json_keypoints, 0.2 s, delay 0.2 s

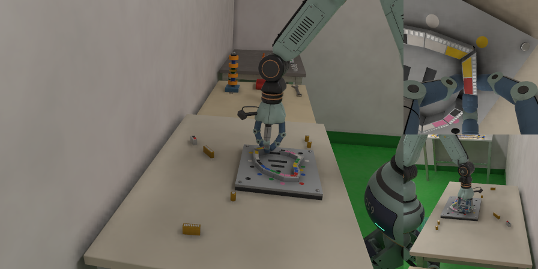R 319 -175 40, -1 -2 -100, -35 -94 2, 11, tips 0 -15 145, 12 7 145, -10 5 145. Base. Camera 574 731 484, -5 -91 -40, -100 5 0
{"arm": {"points": [320.9, -172.6, 160.3, 324.9, -160.2, 40.0, 314.0, -189.4, 40.6], "thumb": [0.0, -15.5, 145.0], "index": [12.4, 6.6, 145.4], "middle": [-10.1, 5.0, 145.2]}, "base": [0.0, 0.0, 0.000]}

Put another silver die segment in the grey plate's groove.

{"arm": {"points": [320.5, -172.5, 154.8, 322.8, -165.3, 34.6, 315.8, -184.0, 35.0], "thumb": [1.0, -1.6, 137.4], "index": [-1.6, -6.3, 135.5], "middle": [-2.0, -0.1, 141.0]}, "base": [-0.3, 0.0, 0.000]}
